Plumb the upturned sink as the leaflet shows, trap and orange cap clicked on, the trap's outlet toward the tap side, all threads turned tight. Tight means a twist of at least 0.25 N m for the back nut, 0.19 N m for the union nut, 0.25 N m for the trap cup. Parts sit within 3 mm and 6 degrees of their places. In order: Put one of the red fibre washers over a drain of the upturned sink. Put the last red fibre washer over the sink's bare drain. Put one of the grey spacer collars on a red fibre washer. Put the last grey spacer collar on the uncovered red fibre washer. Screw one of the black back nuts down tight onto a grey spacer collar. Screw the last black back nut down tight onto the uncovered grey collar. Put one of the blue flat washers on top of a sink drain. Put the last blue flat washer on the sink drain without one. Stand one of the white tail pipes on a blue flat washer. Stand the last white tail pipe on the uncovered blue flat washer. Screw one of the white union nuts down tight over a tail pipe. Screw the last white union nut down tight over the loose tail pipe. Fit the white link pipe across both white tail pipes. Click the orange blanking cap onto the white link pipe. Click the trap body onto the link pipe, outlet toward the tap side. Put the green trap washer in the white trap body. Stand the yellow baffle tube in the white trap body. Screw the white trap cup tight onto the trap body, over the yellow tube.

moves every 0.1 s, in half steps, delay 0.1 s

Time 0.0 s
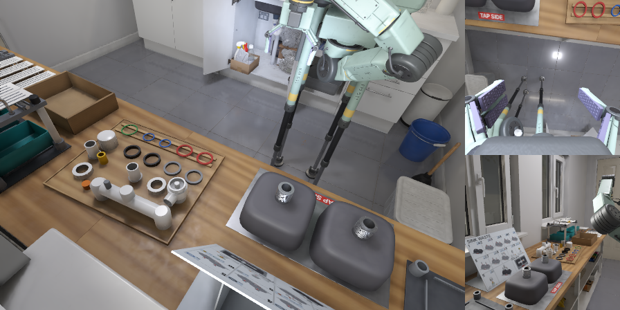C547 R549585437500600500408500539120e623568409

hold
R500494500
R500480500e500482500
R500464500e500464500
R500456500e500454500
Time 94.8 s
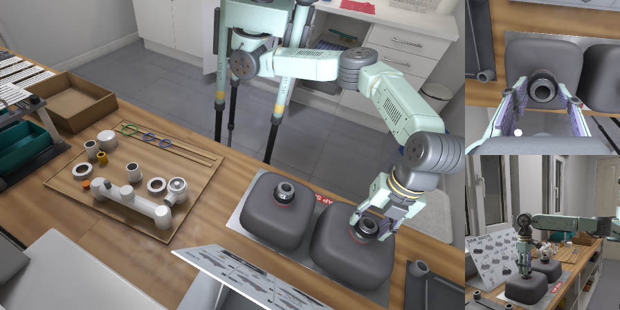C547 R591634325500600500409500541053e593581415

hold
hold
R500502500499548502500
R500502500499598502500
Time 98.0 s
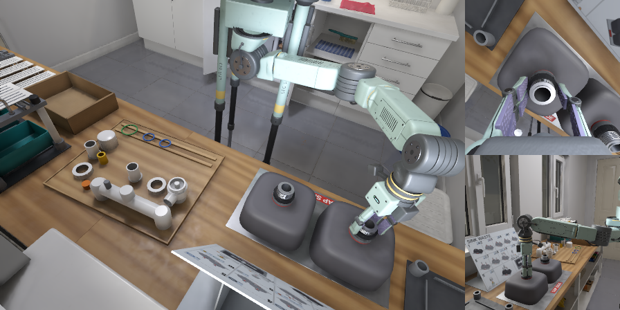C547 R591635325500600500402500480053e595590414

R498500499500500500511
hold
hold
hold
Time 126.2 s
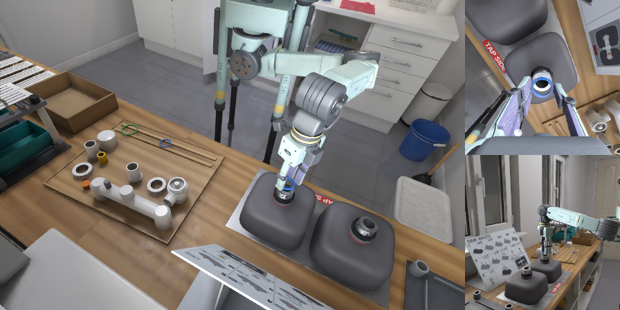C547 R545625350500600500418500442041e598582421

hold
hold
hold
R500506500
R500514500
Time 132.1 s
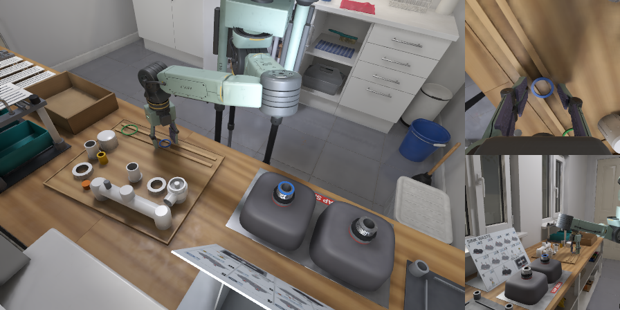C547 R452658416500600500418500442056e534582381

hold
hold
hold
hold
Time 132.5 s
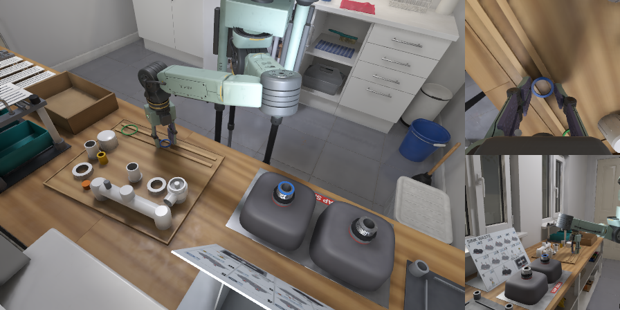C547 R452658416500600500418500442041e534582381

hold
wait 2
R500488500
R504472498
R518450489
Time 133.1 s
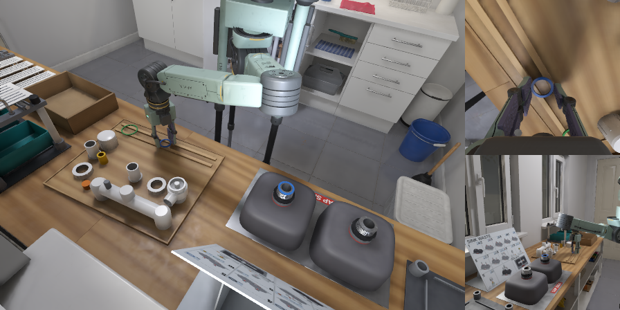C547 R452657416500600500418500442041e534581381

R536434476
R561432460
R585436446
R600446435
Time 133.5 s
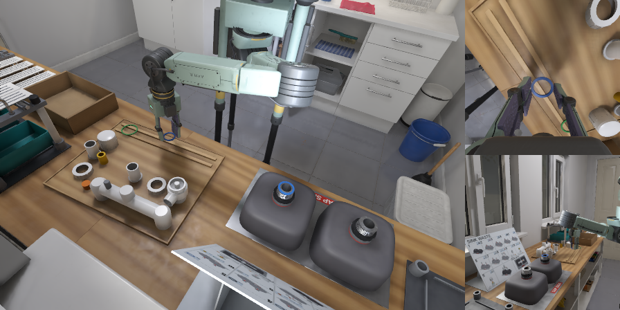C547 R461643410499600500418499442041e552576387

R604456433
R605464432
R605470432
R608474429
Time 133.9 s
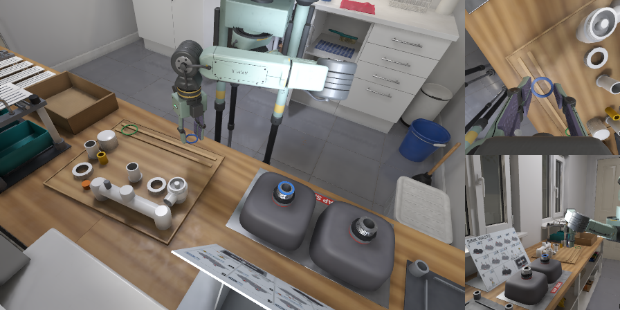C547 R480634397499600500418499442041e571578395

R608476429
R609478430e568510565
R610478428e560488572
R608478429e545488562
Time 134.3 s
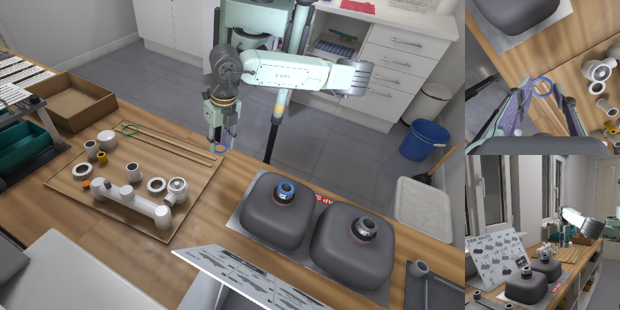C547 R506628381499600500418499442041e592582413

R609480427e535494551
R609482427e525476550
R610482426e519476542
R608482429
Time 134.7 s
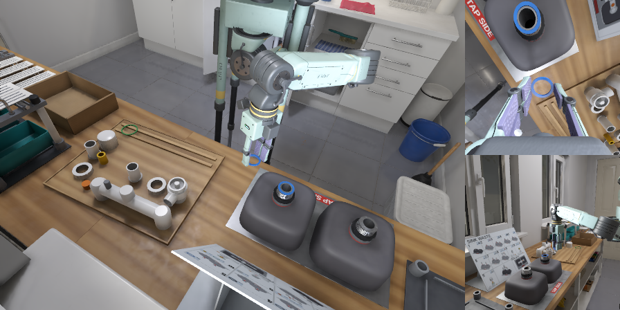C547 R527624367499600500418499442041e597580422

R609484427
R609486427
R609488427
R607494426
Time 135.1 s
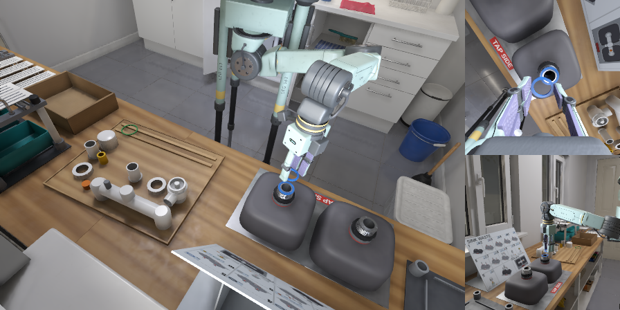C547 R549620353499600500418499442041e599580425

R610498426
R606504427
R608512429
R593522437
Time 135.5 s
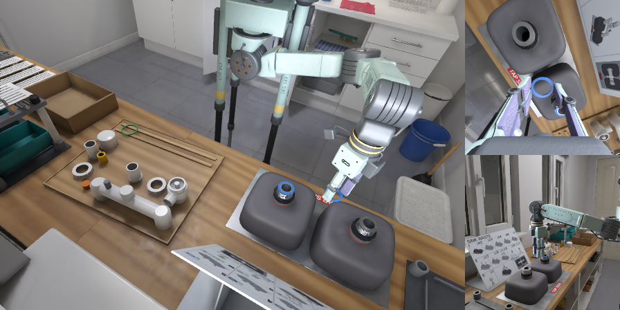C547 R573619337499600500418499442041e597582421

R577528450
R554524464
R532518477
R513510488
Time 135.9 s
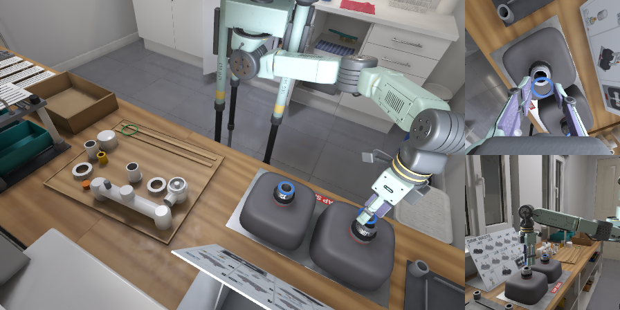C547 R590624327499600500418499442041e594584414

hold
hold
hold
hold
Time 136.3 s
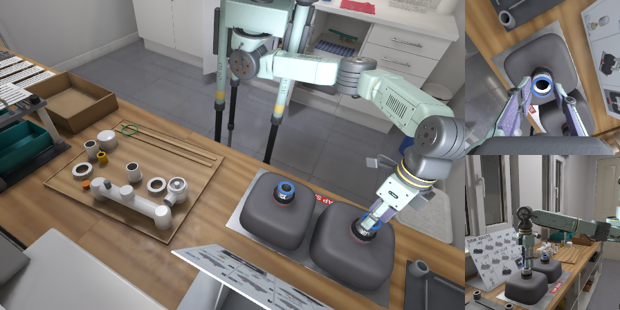C547 R591625325500600500418500442041e593585413

R500506500
R500514500
R500518500
R498514499
